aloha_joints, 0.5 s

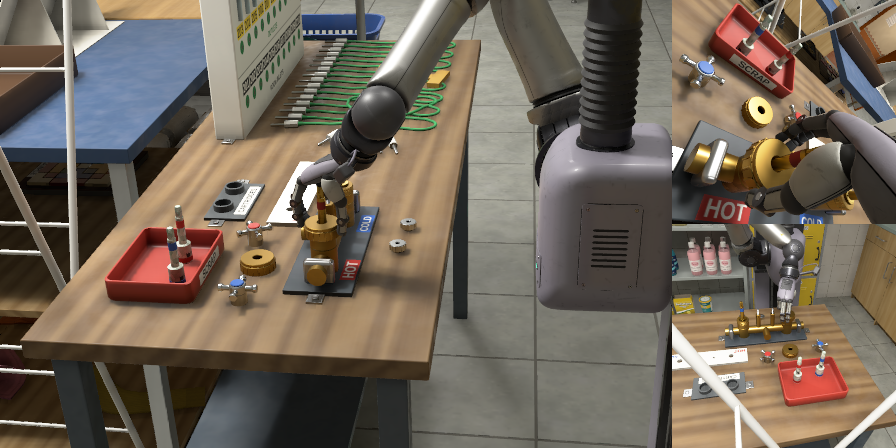R joints 159 23 40 128 -81 -60 108, 425 -72 883, -1 0 -100, 90 -43 -1, 53, tips 14 6 105, 21 72 105, 6 72 105, -9 36 47. Torso joints 594. Base. Camera 168 1147 1495, 17 -88 -44, -99 -16 -6
[2.768, 0.398, 0.703, 2.232, -1.418, -1.052, 1.884, 0.66, 0.014, 0.006, 0.105, 0.021, 0.072, 0.105, 0.006, 0.072, 0.105, -0.009, 0.036, 0.047, 0.594, 0.000, 0.000, 0.000]

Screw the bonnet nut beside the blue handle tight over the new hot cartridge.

[2.600, 0.939, 0.787, 2.211, -1.284, -0.754, 0.386, 0.72, 0.013, 0.003, 0.105, 0.020, 0.074, 0.105, 0.006, 0.074, 0.105, -0.009, 0.034, 0.055, 0.594, 0.000, 0.000, 0.000]
